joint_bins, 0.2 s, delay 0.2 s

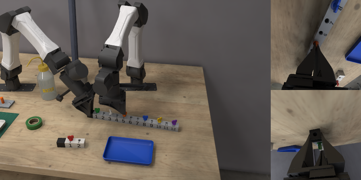R joints 58 21 109 13 80 -14, 278 94 20, 15 59 -79, -97 25 0, 25. L joints 23 2 120 58 90 -70, 312 241 47, 1 0 -100, 100 -5 1, 2. Camera 1117 256 710, -82 3 -57, 3 100 1

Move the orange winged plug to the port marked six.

128 128 128 128 128 128 49 118 137 118 129 128 204 0
